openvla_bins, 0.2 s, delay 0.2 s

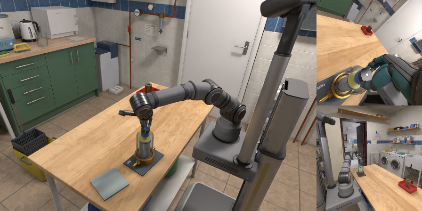R -57 103 906, -6 86 51, 28 -47 84, 32, tips 9 17 104, 19 61 105, 4 62 105. Base. Camera 1558, 6 -86 -50

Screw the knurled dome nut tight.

128 128 127 133 60 88 135 129 123 128 128 132 128 128 133 128 128 128 128
